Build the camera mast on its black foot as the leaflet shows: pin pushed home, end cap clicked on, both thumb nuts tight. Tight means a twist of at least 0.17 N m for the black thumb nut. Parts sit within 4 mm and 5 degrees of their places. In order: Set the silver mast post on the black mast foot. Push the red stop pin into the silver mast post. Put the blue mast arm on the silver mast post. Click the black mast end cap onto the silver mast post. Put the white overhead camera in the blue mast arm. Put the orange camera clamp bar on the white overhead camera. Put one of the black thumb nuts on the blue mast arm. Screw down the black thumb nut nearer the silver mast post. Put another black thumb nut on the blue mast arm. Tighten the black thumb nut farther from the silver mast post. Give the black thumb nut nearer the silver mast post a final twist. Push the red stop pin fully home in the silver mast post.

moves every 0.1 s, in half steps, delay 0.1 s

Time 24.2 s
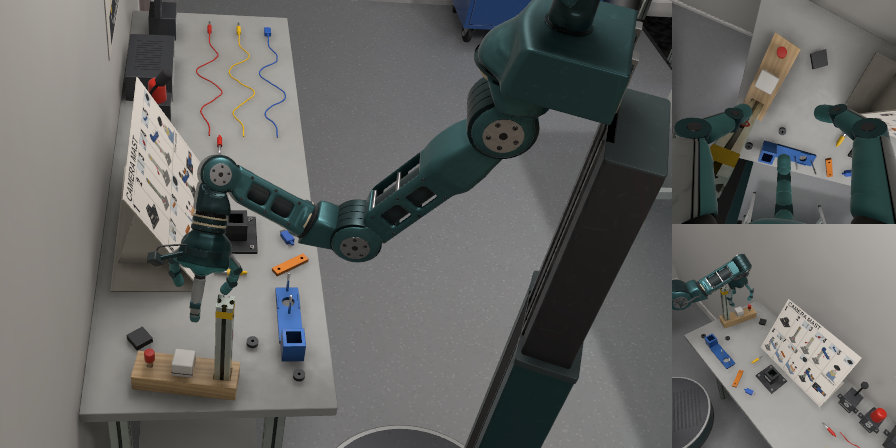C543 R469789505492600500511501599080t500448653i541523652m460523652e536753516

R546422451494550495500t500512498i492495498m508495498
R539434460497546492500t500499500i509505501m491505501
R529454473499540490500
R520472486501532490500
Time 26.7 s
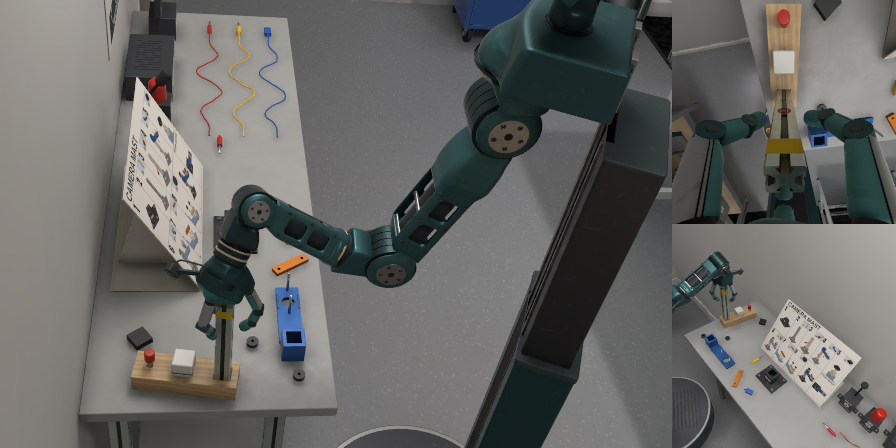C543 R480794493500600500555500583050t500469652i530517652m470517652e551761509

Rt500505500i496498500m504498500
Rt500505500i496498500m504498500
Rt500505500i496498500m504498500
Rt500505500i496498500m504498500
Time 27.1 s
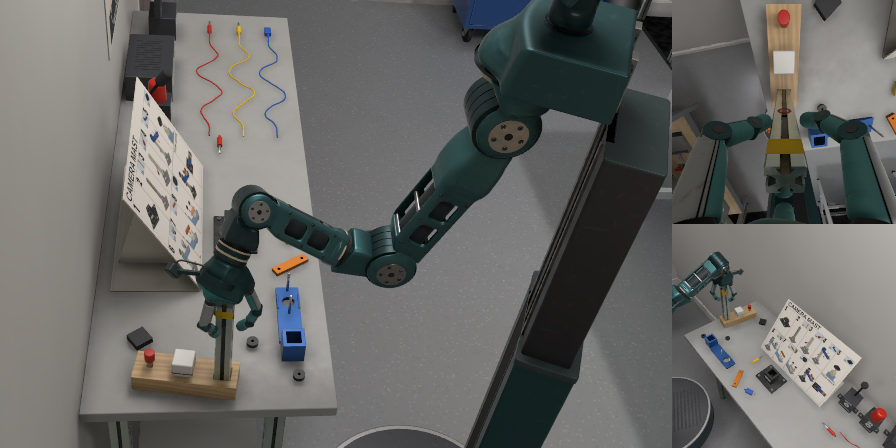C543 R480794493500600500555500583039t500475653i526515652m475515652e551761509

Rt500501500i496498500m504498500
Rt500499500i500500499m504498500
Ri500500499m504498500
Rm504498500
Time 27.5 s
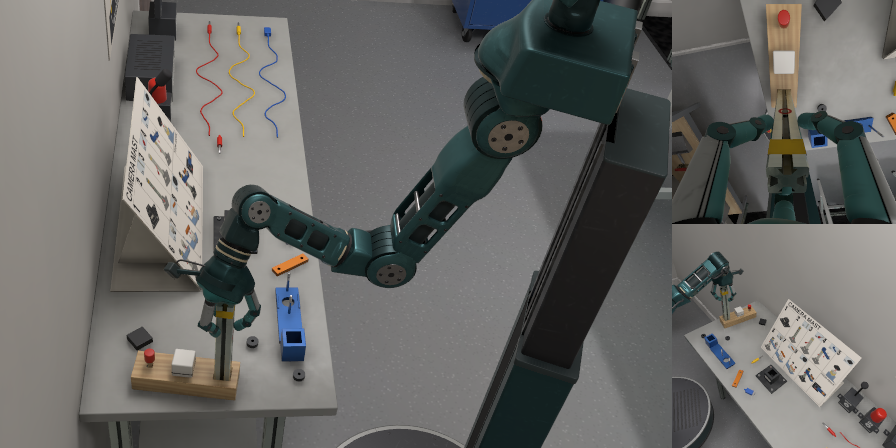C543 R480794493500600500555500583034t500476653i524514653m479512652e551761509

Rm505497500
Rt500508497i492495497m507496496
Rt500514494i486492494m512493493
Rt500514494i484491494m512493493
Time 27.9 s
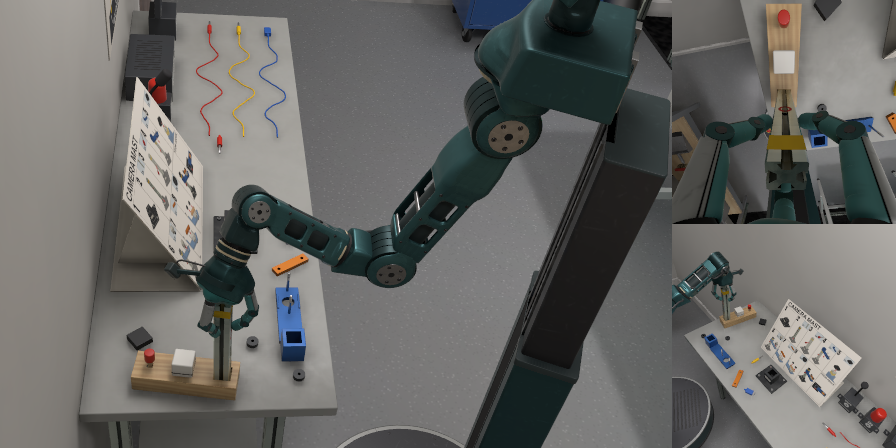C543 R480794493500600500555500583030t500476653i524514652m483510652e551761509

Rt500515493i482490492m514492492
Rt500517492i480488490m516490491
Ri480488490
Ri480488490m515491491
Ri480488490m515491491
hold
Ri481487490
Ri481487489
Ri481487489m514491491
Ri481487489m514491491
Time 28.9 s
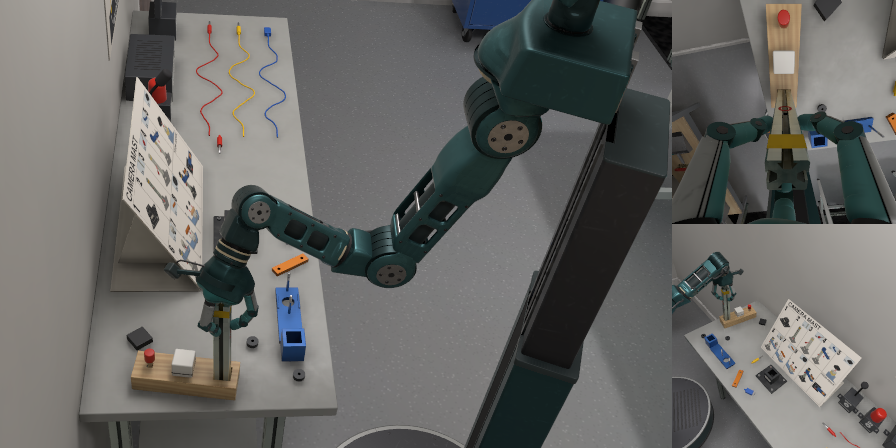C543 R480794493500600500555500583026t500478652i522513651m485509651e551761509

Ri481487490m514491492
Ri481486490m514491492
Ri481486490m514491492
Ri481486490m514491492
Ri481486490m514490492
R500490500i481486490m514490492
R500474500i481485489m514490492
R500454500i481485489m514490492
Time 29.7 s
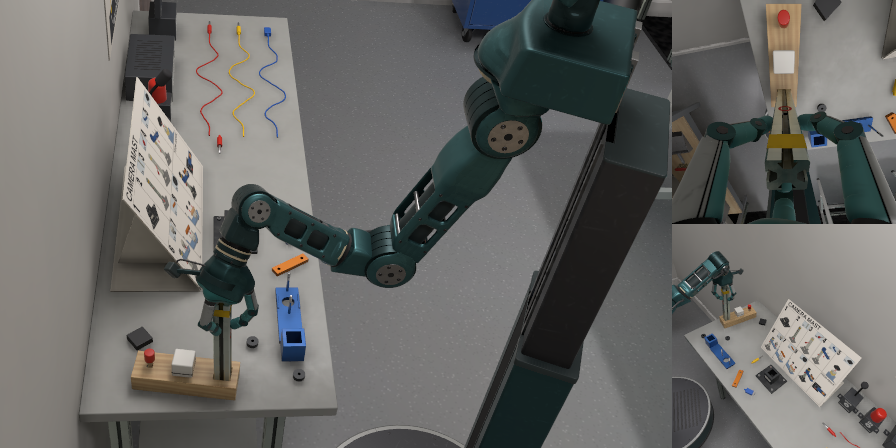C543 R480793493500600500555500583026t500478652i522513651m485509651e551761509

R502434500t500518491i480484488m515489490
R503438506508492503500t500521490i477483486m518488489
R506464519523476511500t500523488i475481483m520486486
R514496540539462514500t500524487i474480482m521486485
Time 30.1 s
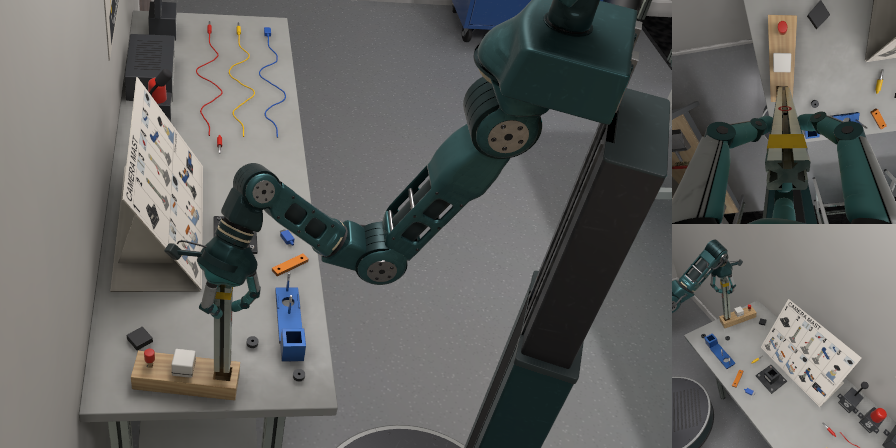C543 R480782494498600504552498586026t500479652i522513651m485508651e547759509

R521520565546456517500i474480482m521486485
R527534587546454517500i474480482m521486485
R531538606545452513500i474480482m520486486
R532538614545452511500i474479482m520486486
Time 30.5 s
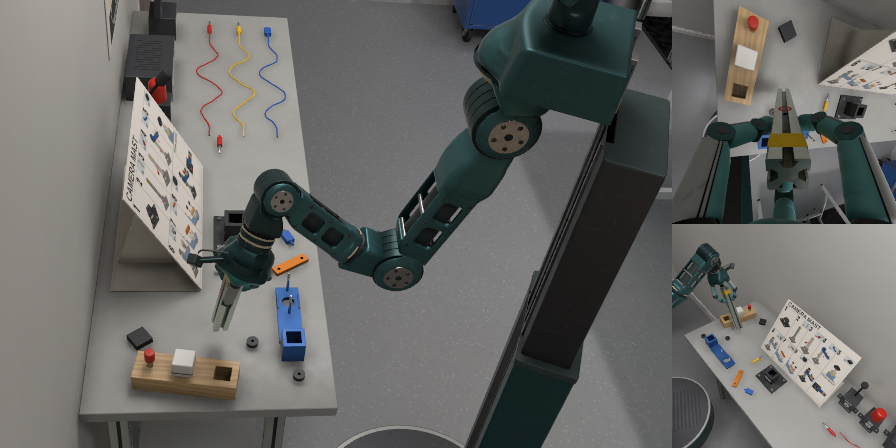C543 R484786510480593532524473593025t500479652i522513651m486508650e555762509

R529534618543454509500i474479482m520486486
R525526617542454505500i474479482m520486486
R521518619542452501500i474479482m520486487
R517512623542450499500i474479482m520486487
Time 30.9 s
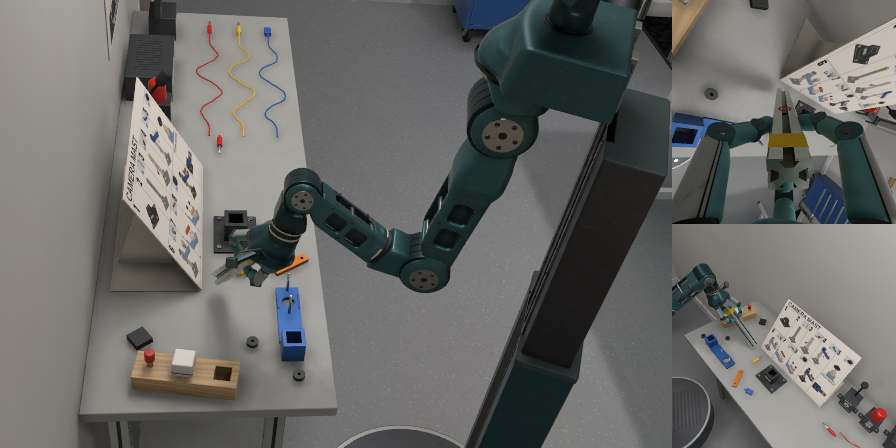C543 R490792535461579548495447584025t500479652i522513651m486508650e569766512

R512506626541448494500i474479482m520486487
R508500626539444490500i474479482m519486487
R506494625538444488500i474479482m519486487
R505490623536444484500t501524487i474479481m519486487
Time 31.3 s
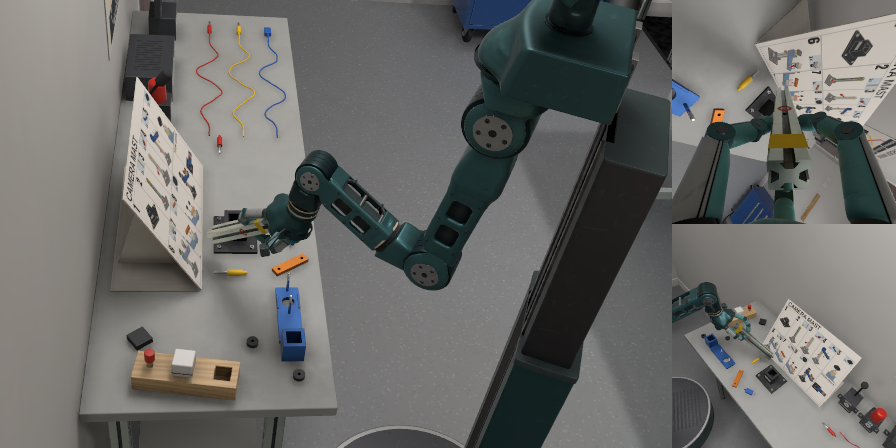C543 R492793561445567549464427558025t500479652i522513651m486508650e572766515

R503488617535442478500t501524487i474478481m519486487
R502486609533442473500t501524487i474478481m519486487
R501482599527442471500t501524487i474478481m519486487
R494478588524444468500t501524487i474478481m519486487
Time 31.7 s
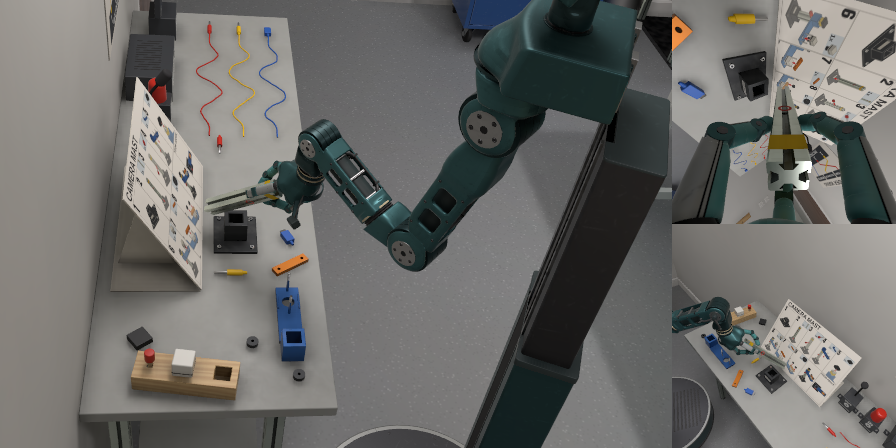C543 R492791585436567539435427519025t500479651i522513651m486508650e566764524

R488476575522444466500t501524487i474478481m519487487
R479472560518444464500t501524487i474478481m518487487
R473468545514444461500t501524487i474478481m518487488
R468466531511444459500t501524487i474478481m518487488
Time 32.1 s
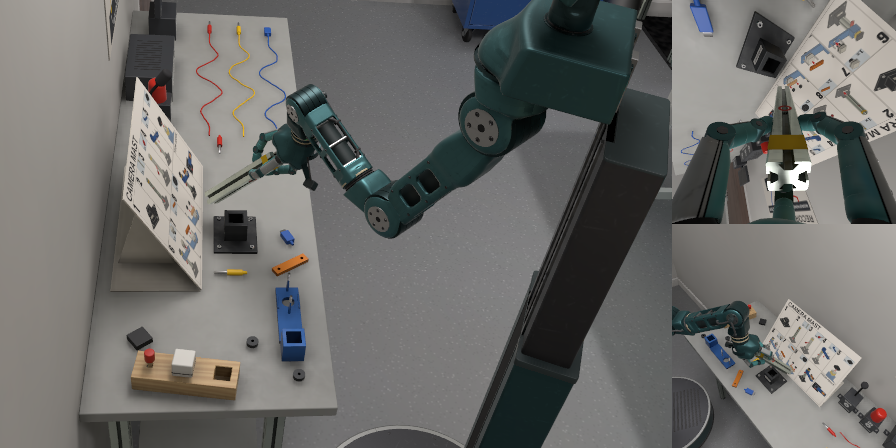C543 R490787599442578523419446479025t500479652i522513651m486508650e554758538

R466464518509444459500t501524487i474478481m518487488
R465464510507444458500t501524487i474478481m518487488
R466468500505444458500t501524487i474478481m518487488
R468474495505446458500t501524487i474477481m518487488
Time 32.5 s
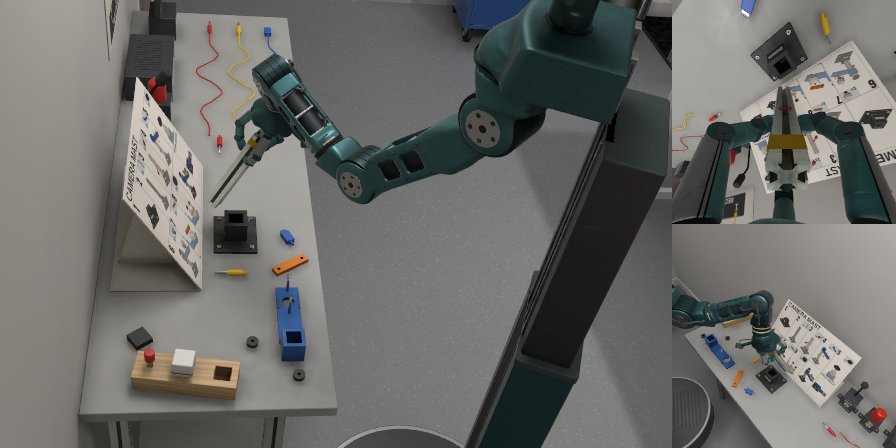C543 R483780602462592507422472443025t500479652i522513651m486508650e540746547

R473480491504448460500t501524487i474477481m517487488
R479486492502454464500t501524487i474477481m517487489
R487492493501460470500t501524487i474477481m517487489
R490496495503466474500t501524487i474477481m517487489
